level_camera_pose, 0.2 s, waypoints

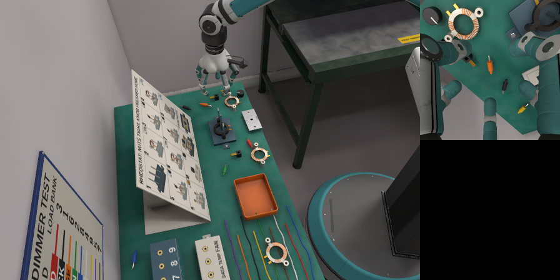R -34 761 845, -2 100 1, -98 -2 -21, 77, tips 0 -46 147, 44 -14 146, 28 38 146, -27 38 147, -45 -15 147. Camera 884, -6 78 62, 100 7 0
R492690461498600501402498479077t500500500i500500500m500500500r500500500l500500500

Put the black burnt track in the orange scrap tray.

R493689449498600500402498479081t500499500i501500500m501501500r499501500l499500500
